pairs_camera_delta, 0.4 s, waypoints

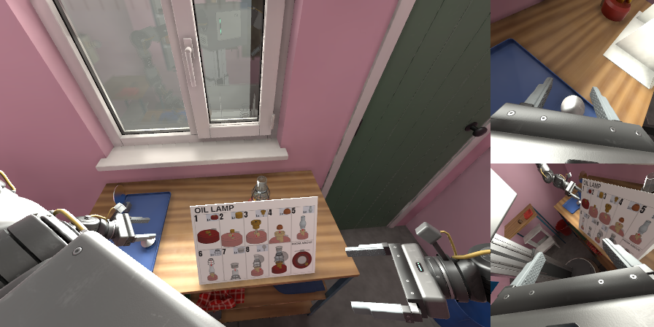R 223 228 399, -83 27 48, 33 -45 83, 110. L -377 253 772, 60 21 77, 57 56 -60, 72. Base. Camera 1576, 0 -73 -68

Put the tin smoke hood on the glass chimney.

L: position x=-36 y=+42 z=-22 rotation rx=+0.2 ry=+0.2 rz=-0.7 | base forward=+0 left=+0 turn_left=+0.0
